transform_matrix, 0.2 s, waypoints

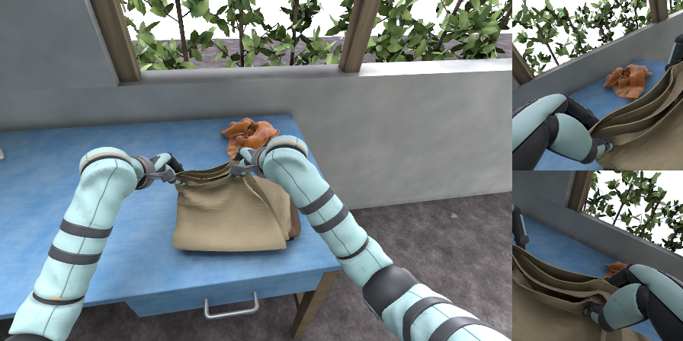R 599 -35 930, 13 42 -90, 99 0 14, 0, tips 16 36 103, 19 48 106, 7 45 104. L 600 93 930, 13 -42 -90, -99 0 -14, 1, tips 14 -31 104, 18 -44 105, 5 -44 105. Base. Head -9 34. Camera 158 -13 1355, 72 -12 -68, -15 -99 2
right matrix: -0.062 0.990 0.130 0.599 0.906 0.001 0.423 -0.035 0.418 0.144 -0.897 0.930; gripper: 0.000; thumb: 0.016 0.036 0.103; index: 0.019 0.048 0.106; middle: 0.007 0.045 0.104
left matrix: -0.063 -0.990 0.130 0.600 -0.907 0.002 -0.422 0.093 0.417 -0.144 -0.897 0.930; gripper: 0.001; thumb: 0.014 -0.031 0.104; index: 0.018 -0.044 0.105; middle: 0.005 -0.044 0.105
base: 0.000 0.000 0.000
head: -0.149 0.600

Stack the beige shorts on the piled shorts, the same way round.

right matrix: -0.046 0.994 0.097 0.611 0.908 0.001 0.420 -0.036 0.417 0.108 -0.902 0.921; thumb: 0.019 0.070 0.080; index: 0.016 0.020 0.089; middle: 0.004 0.034 0.098
left matrix: -0.047 -0.994 0.097 0.611 -0.905 0.002 -0.425 0.093 0.422 -0.108 -0.900 0.920; gripper: 0.000; thumb: 0.019 -0.071 0.078; index: 0.015 -0.018 0.089; middle: 0.005 -0.032 0.097
